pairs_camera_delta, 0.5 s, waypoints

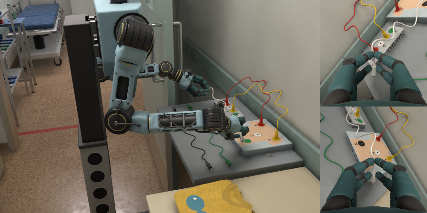R 295 88 1300, 57 21 79, 80 -38 -47, 0, tips 19 -6 131, 19 9 132, -19 11 131, -19 -12 130. L 217 -78 1659, 89 44 10, -37 83 -41, 0, tips 19 7 131, 19 -6 132, -19 -11 131, -19 12 131. Base. Camera 750, -5 -90 -42

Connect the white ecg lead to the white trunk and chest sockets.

R: position x=+45 y=-37 z=+22 rotation rx=+30.6 ry=-2.7 rz=+2.4 thumb thumb_x=+0 thumb_y=+18 thumb_z=-10 index index_x=+0 index_y=-27 index_z=-16 middle middle_x=+0 middle_y=-24 middle_z=-13 ring ring_x=+0 ring_y=+23 ring_z=-12 | L: position x=+47 y=-4 z=-43 rotation rx=-24.0 ry=-2.4 rz=-26.2 grip=+1 thumb thumb_x=+0 thumb_y=-18 thumb_z=-9 index index_x=+0 index_y=+27 index_z=-16 middle middle_x=+0 middle_y=+24 middle_z=-13 ring ring_x=+0 ring_y=-24 ring_z=-12 | base forward=+0 left=+0 turn_left=+0.0
